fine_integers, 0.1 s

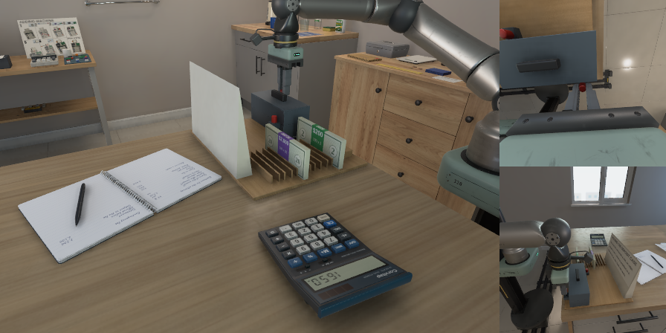R 425 -414 87, 0 0 -100, 2 -100 0, 12. Base. Camera 913 376 350, -37 -79 -49, -90 44 -1
42488,-41380,8653,-31373,-352,62,1221,0,0,0

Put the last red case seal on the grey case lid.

42446,-41469,8253,-31393,-348,45,21,-1,8,-1
